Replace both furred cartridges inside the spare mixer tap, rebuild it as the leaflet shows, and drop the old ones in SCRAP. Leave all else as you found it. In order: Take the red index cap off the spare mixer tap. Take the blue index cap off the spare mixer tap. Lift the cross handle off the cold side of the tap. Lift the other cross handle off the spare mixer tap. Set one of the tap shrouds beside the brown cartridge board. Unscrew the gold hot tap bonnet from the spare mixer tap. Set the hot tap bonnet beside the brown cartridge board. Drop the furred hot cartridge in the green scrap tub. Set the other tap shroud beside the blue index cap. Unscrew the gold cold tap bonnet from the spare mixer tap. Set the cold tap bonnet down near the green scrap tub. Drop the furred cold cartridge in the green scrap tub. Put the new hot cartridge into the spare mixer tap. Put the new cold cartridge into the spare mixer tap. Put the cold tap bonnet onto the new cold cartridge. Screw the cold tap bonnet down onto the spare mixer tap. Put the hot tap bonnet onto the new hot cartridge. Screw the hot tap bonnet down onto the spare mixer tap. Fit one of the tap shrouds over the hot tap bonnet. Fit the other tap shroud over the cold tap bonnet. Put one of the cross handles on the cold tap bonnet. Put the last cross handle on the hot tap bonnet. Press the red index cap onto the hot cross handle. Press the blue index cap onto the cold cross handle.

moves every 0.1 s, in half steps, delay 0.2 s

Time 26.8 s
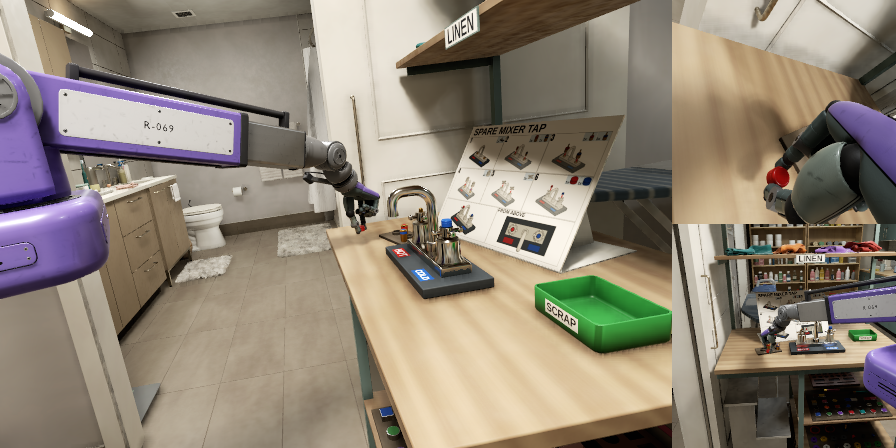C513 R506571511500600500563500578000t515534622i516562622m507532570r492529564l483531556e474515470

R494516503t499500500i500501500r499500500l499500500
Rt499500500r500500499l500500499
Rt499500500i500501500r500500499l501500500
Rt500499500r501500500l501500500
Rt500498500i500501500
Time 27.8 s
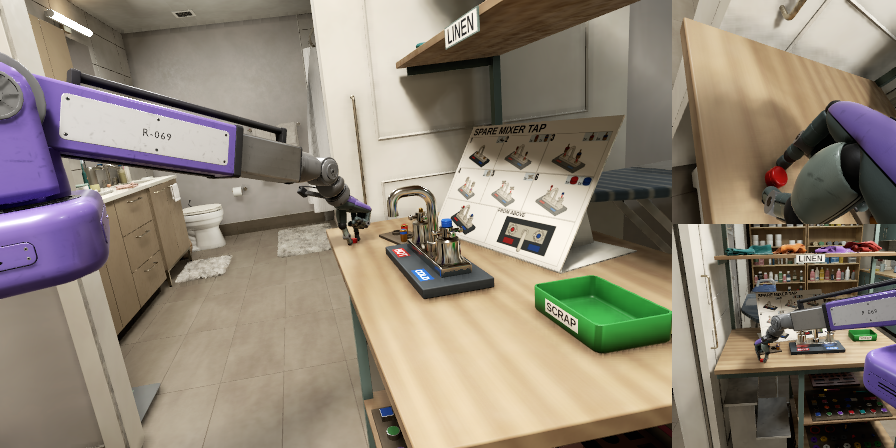C513 R503577514500600500563500578009t515527622i515570623m507532572r492528567l483530558e473519472

Rr499501505l499502507
Rm499502507r499501503l500501503
Rt501499500r499501502l500501502
R500496498t501501501m500501502r500501501l500501502
R500492498
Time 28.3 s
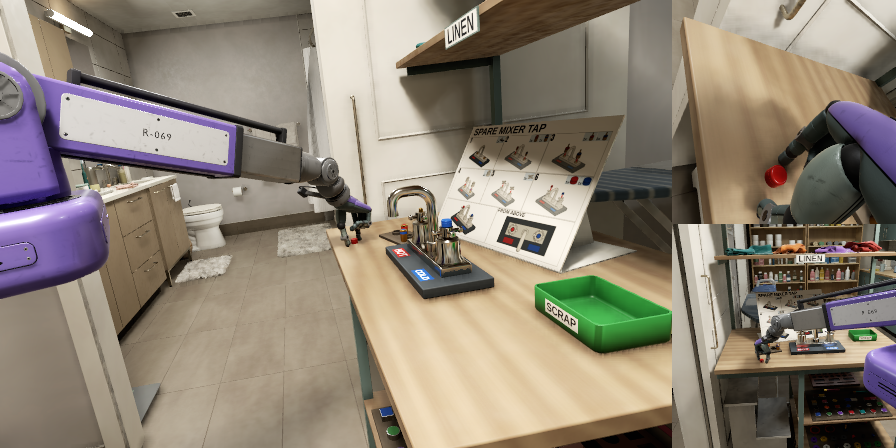C513 R503577514500600500563500578019t515519621i515572623m506536586r491531577l482532568e473519472

R501480496t500503501
R504456487t500504500
R512432472
R522416451
R531412433
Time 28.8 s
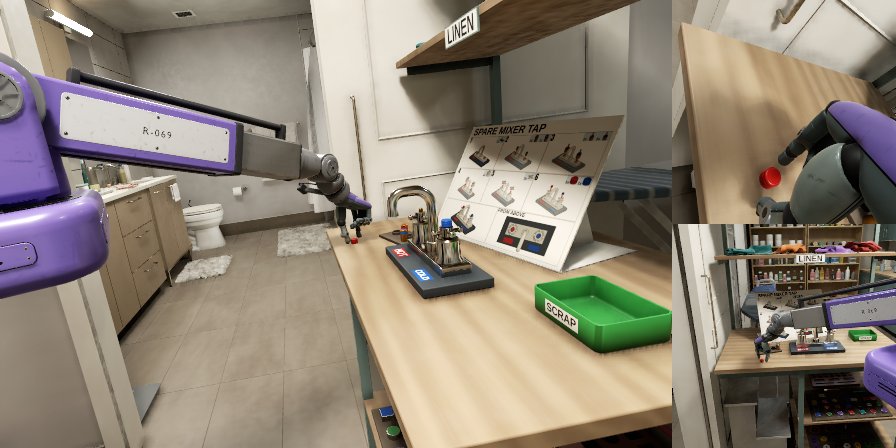C513 R504573514500600500563500578017t516522622i515572623m506536587r491532578l482533570e473516471

R538414420
R541418416
R542424411
R544428409
R546432407
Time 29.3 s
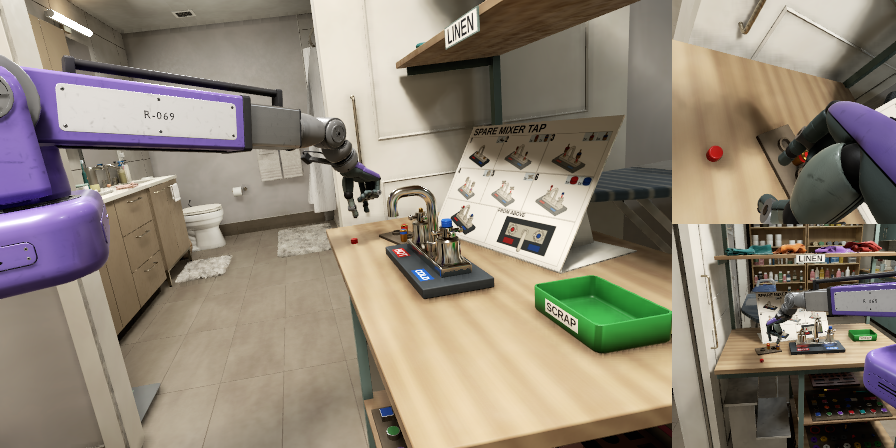C513 R512551496500600500563500578016t516523622i515572623m506536587r491532578l482533570e479496453

R547434403
R547438401
R547444401
R549448399
R551454396
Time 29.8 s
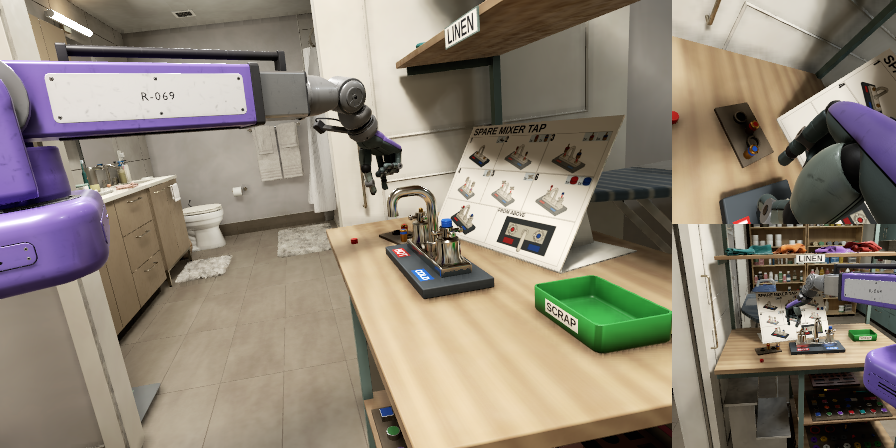C513 R523535473500600501563499578016t516523622i515572623m506536587r491532578l482533570e488484434

R550462394
R552470392
R554484390
R552502392
R545534403
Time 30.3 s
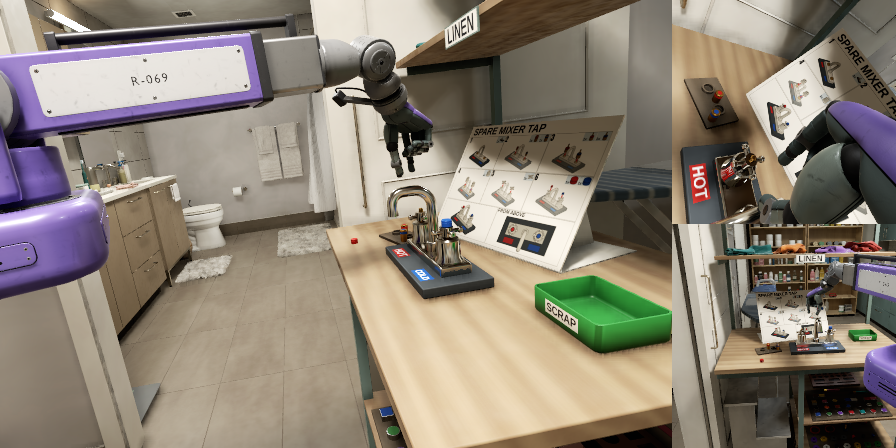C513 R534526450500600501563499578016t516523622i515572623m506536587r491532578l482533570e496477417

R538560422
R524574450
R511564476
R501538494
hold
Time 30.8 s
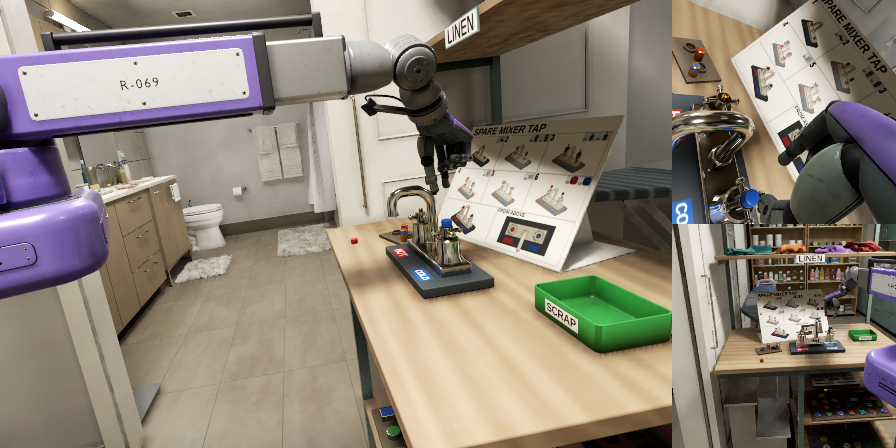C513 R545537429500600501563500578016t516523622i515572623m506536587r491532578l482533570e505487400

hold
hold
R500512500500496500500
R502528500500490500500t500502500i500499500l500500501
R502540498500488500500t500501500i500498500
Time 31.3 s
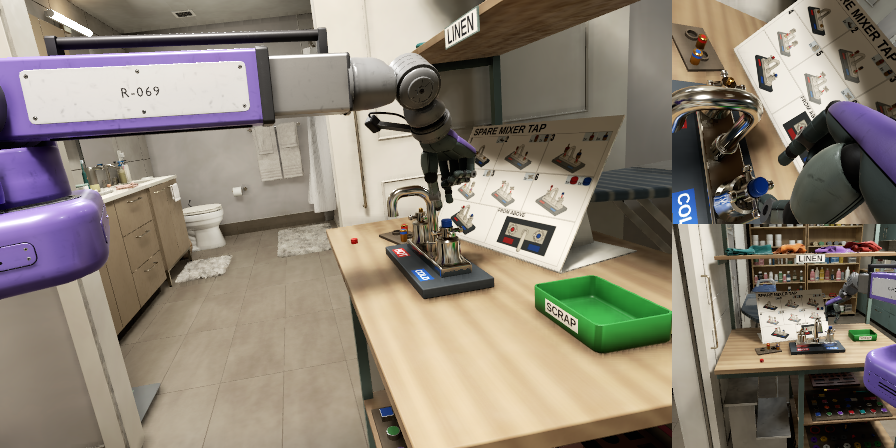C513 R545541428500600500562500578016t516523622i515572623m506536587r491532578l482533570e506490400

R500540498500492500500t500508498i501493499m500499499r500499499l501500500
R500532498500496500500t500501500i499500500m501500500r500499500l501500501
R500524500t499504500i499498500m500501500
R500512500t499502501m500501500l500500501
R498504498t500504500i501496500r500500499
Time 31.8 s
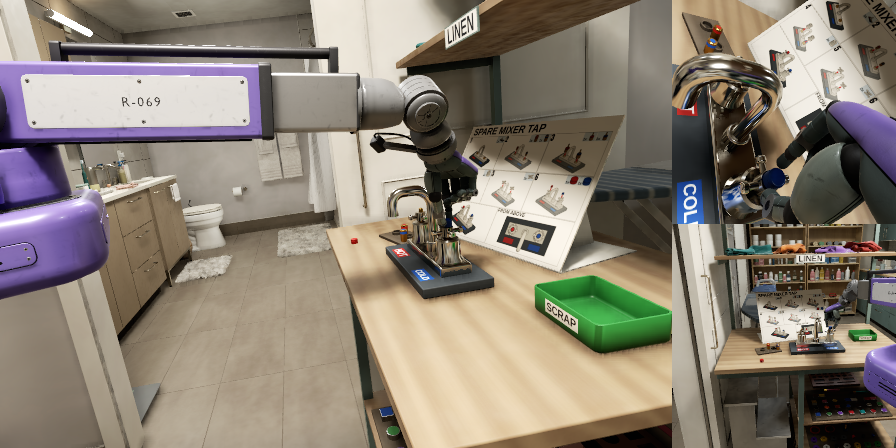C513 R545549428500600500557500582010t516527621i515568623m507536586r491531578l482532570e507496399

Rt500504500i501495499r500500499
Rt500505500i501495499
Ri499500500
Rt500504500i499505501
Rt501508497i501495499m500499499r500500499l501500500
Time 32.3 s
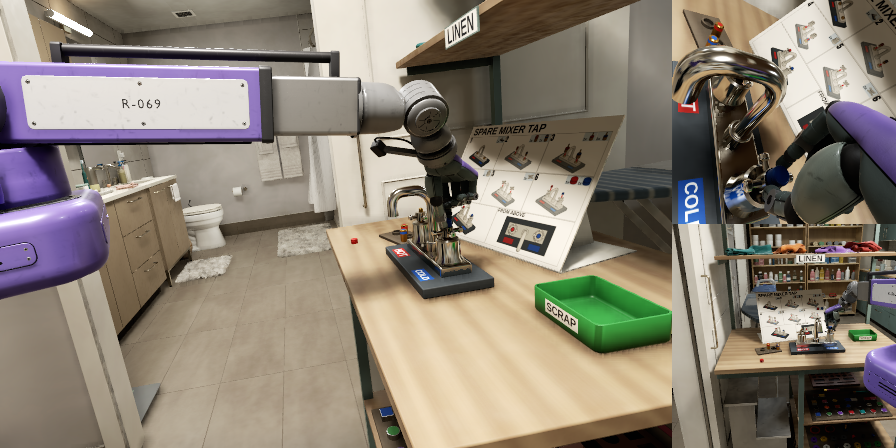C513 R545551428500600500557500582003t515533622i515565623m506537586r491531578l482532570e508497399

Rt502521490i503480494m500498496r500499496l501500497
Rt505532483i506467488l502499496
Rt505532482i506469487m500498496r500499496
Ri506469487m500498496r500499496l502499496
Rt506532482m500498496r500499496l501499496
Rm500499496r500499496l501499496
Rm500499496r500499496l501500496
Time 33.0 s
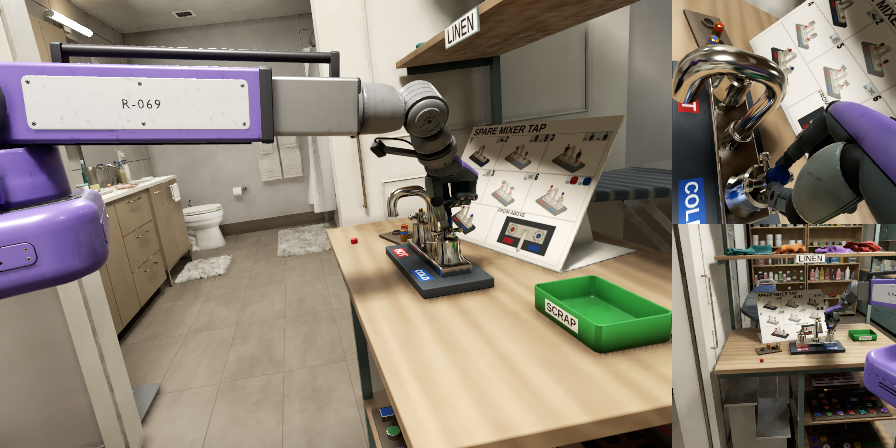C513 R545551428500600500557500582000t514536621i516563622m506534581r492530574l483531565e507497399

Rm500499496r500499496l501500497
Rm500499496r500499496l501500497
Rm500499496r500499496l500500498
Rm500499496r500500496
hold
R500494500t507532482m500500497r500500497l500501499
R500490500
R500488500
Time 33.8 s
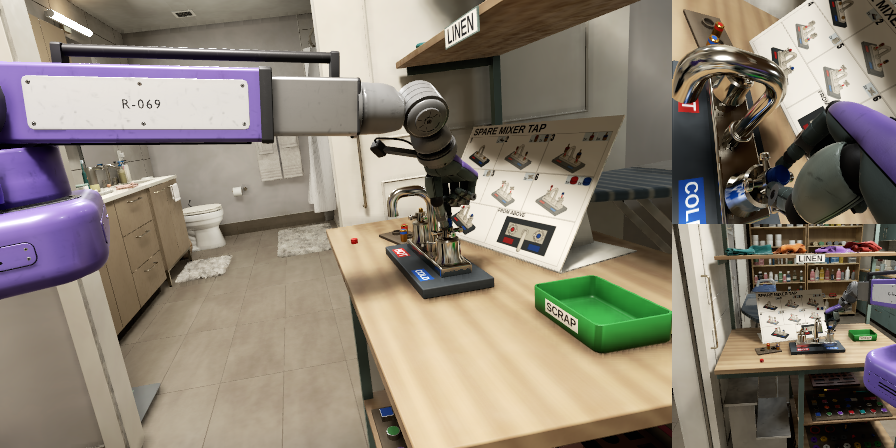C513 R545551428500600500557500582000t514536621i516563622m507532572r492528566l483530558e508497399

R498486500
R498490500i506470488r500501498
hold
Rt503531483
hold
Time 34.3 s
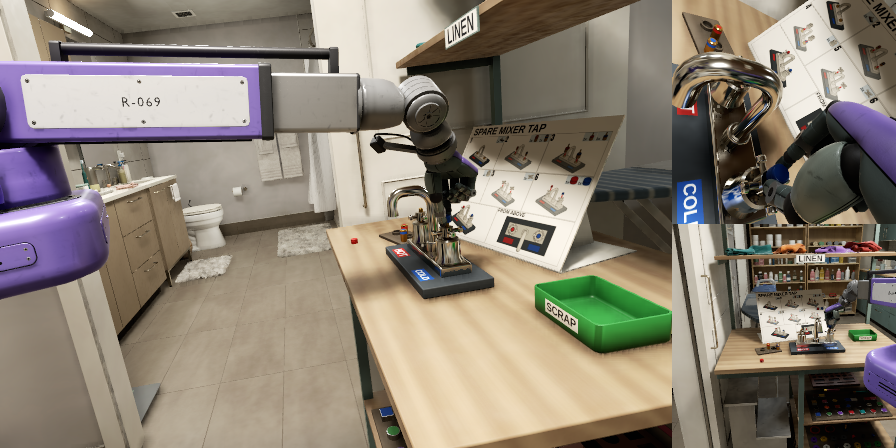C513 R545549429500600500557500582000t518537621i516563622m507532570r492528564l483531556e508496399

Rt501529484i506468487
R500496498t500526486i505470489
R500490498t499523489i504474491
R498484498t499520491i504477493
R498486498t501518492i499479493
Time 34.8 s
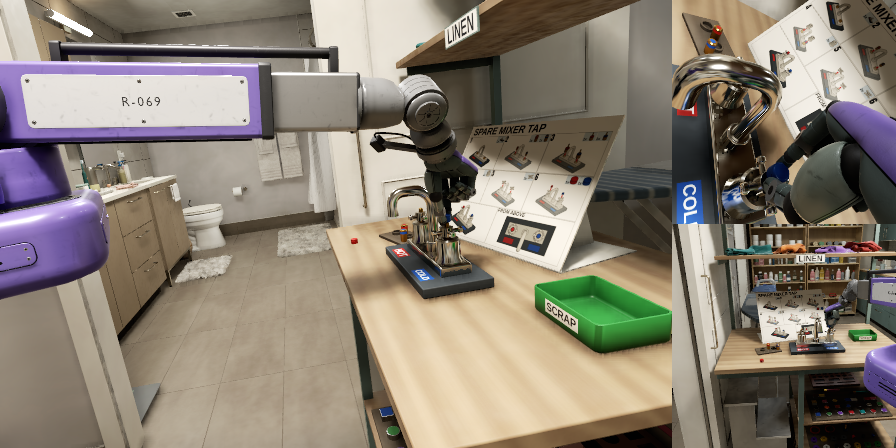C513 R545549429500600500557500582000t518538621i516564622m507532570r492529564l483531556e508496399

Rt508515493
Rt511515493i496483494
Rt510516493i498484495
Rt507516493i500486496
R498492486t502515494i502488497
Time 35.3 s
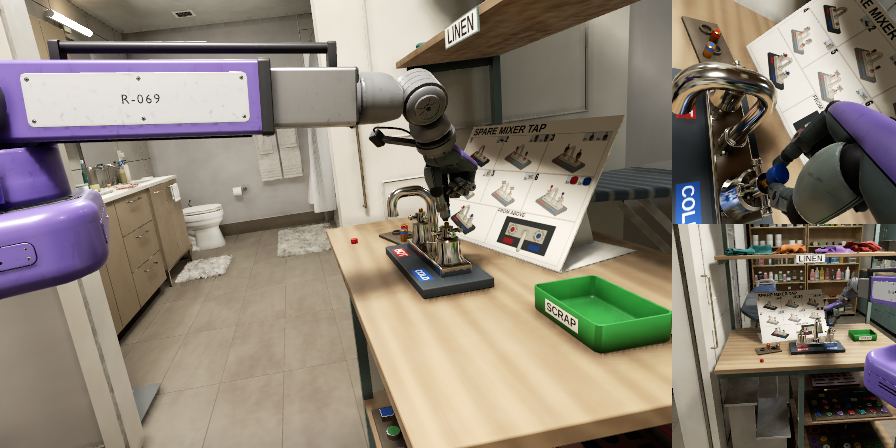C513 R545547428500600500557500582000t516536621i516563622m507532570r492529564l483531556e507494399

R497482464500502500500t499514495
R495486436500504500500t498513495
R494508412500506500500t499512495i502488497
R493534402
R493554404500504500500i501489497
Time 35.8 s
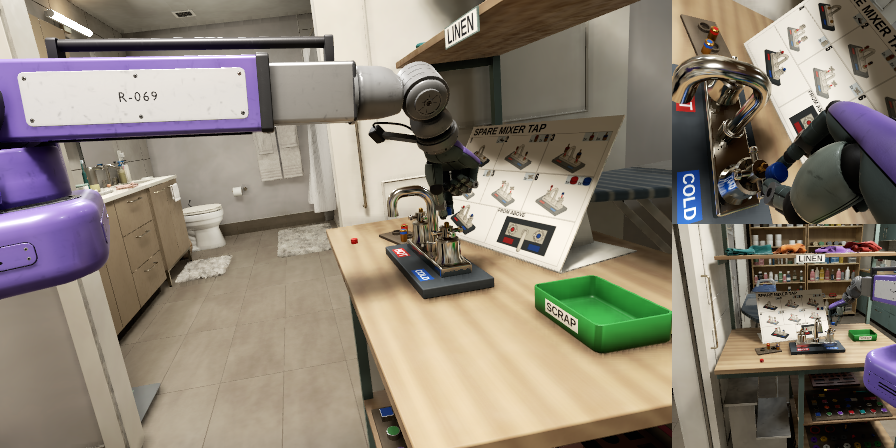C513 R544545420500600500559500581000t518536621i516564622m507532570r492529564l483531556e506493390

R494568412500504500500t500511496
R494580424498504500500
R494588438498504500500
R496592456
R498584474
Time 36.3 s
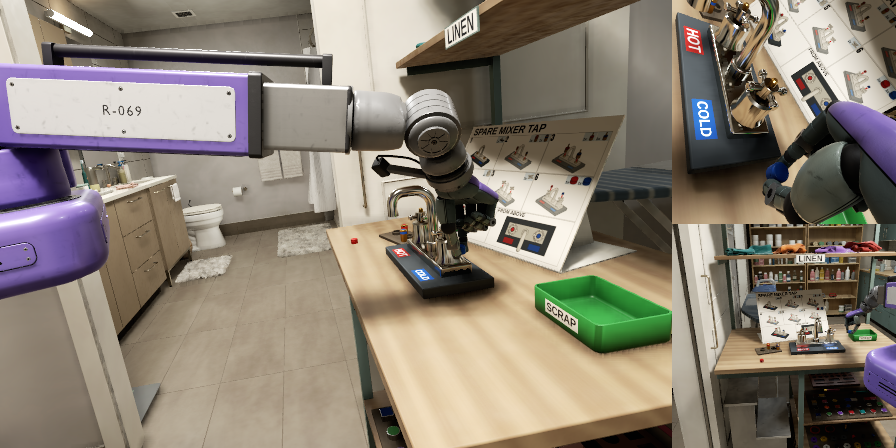C513 R543560399500600500562500579000t518536621i516564622m507532570r492529564l483531556e504507374

R498562488498502500500
R497538496t500506498i501494499
R498516498t501500500i500501500r500500501
Rt500499500r500500501
Rr500500499
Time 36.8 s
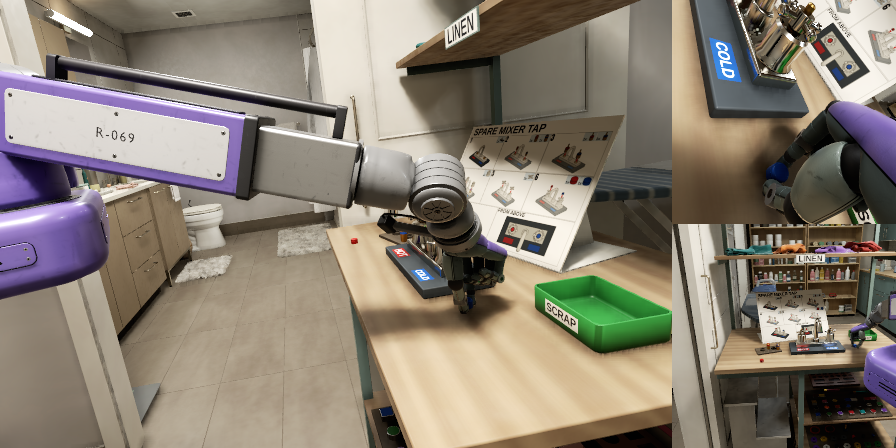C513 R542577394500600500563500578000t517536621i515565622m507532570r492529564l483531556e504519372

Rt500499500i500501500r500500499
R500500500t500499500
Rt500496500i500504500
hold
Rt500496500i500502500
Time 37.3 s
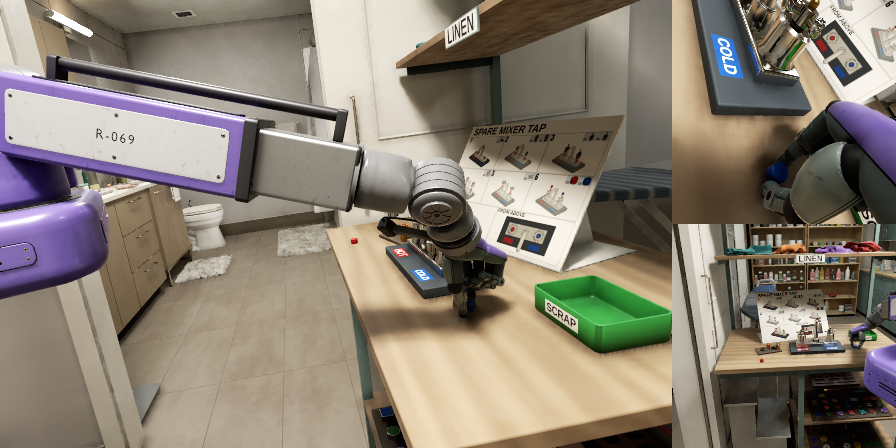C513 R542577394500600500563500578000t518534621i515567622m507532570r492529565l483531557e504519372

Rt500496500i500499500
Ri500498500
Ri500497500
Ri500497500
Ri500497500
hold
Rt500500501
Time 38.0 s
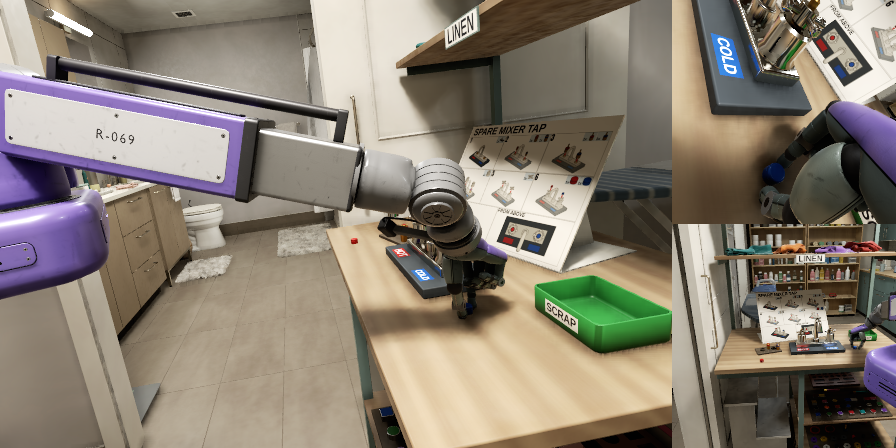C513 R542577394500600500563501578005t518529621i516566622m507532570r492529565l483531557e504519372

hold
Rt500501501
hold
R500498502t499501500
R500494502
R500480502t500502499i500498500
R498452502t499496500i499503500m500500505r500500503l499501504
